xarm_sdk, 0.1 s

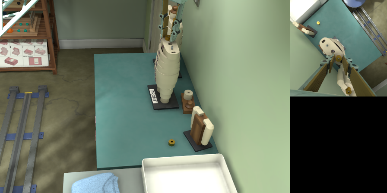R 1037 -109 327, 0 0 -100, -6 100 0, 34. Base. Camera 86 -809 1010, 57 48 -66, 68 -73 7
arm.set_servo_cartesian([1036.7, -109.1, 327.5, 179.9, 0.0, -176.5])
arm.set_gripper_position(166)
base.move(0.0, 0.0, 0.0)

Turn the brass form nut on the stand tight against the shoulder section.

arm.set_servo_cartesian([1036.6, -109.0, 327.6, 179.9, 0.0, -173.6])
base.move(0.1, 0.0, 0.0)
